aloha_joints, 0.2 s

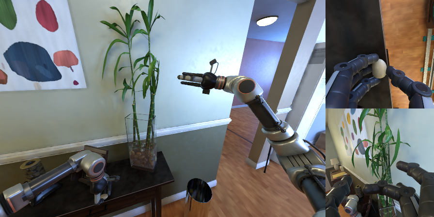R joints 70 56 -25 110 102 -43 92, 638 -274 1377, 59 80 10, 81 -58 -10, 26, tips 0 -61 145, 23 38 146, 0 -17 119, -23 38 147. L joints 69 31 -77 79 -111 86 -145, 605 168 784, 6 1 -100, -98 19 -6, 23, tips 0 19 144, 23 -11 146, 0 -21 147, -23 -5 145. Torso joints 636. Base. Head -16 19. Camera 140 -26 1409, 91 -26 -33, -28 -96 0
[1.206, 0.543, -1.349, 1.374, -1.930, 1.498, -2.527, 0.18, 0.000, 0.019, 0.144, 0.023, -0.011, 0.146, 0.000, -0.021, 0.147, -0.023, -0.005, 0.145, 1.218, 0.984, -0.428, 1.914, 1.777, -0.755, 1.603, 0.21, 0.000, -0.061, 0.145, 0.023, 0.038, 0.146, 0.000, -0.017, 0.119, -0.023, 0.038, 0.147, 0.636, 0.000, 0.000, 0.000, -0.281, 0.331]

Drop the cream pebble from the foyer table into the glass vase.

[1.251, 0.562, -1.336, 1.462, -1.898, 1.565, -2.470, 0.06, 0.000, 0.009, 0.140, 0.023, -0.004, 0.144, 0.000, -0.012, 0.144, -0.023, -0.003, 0.144, 1.217, 0.985, -0.427, 1.915, 1.777, -0.754, 1.604, 0.21, 0.000, -0.061, 0.145, 0.023, 0.038, 0.146, 0.000, -0.017, 0.119, -0.023, 0.037, 0.146, 0.636, 0.000, 0.000, 0.000, -0.281, 0.331]
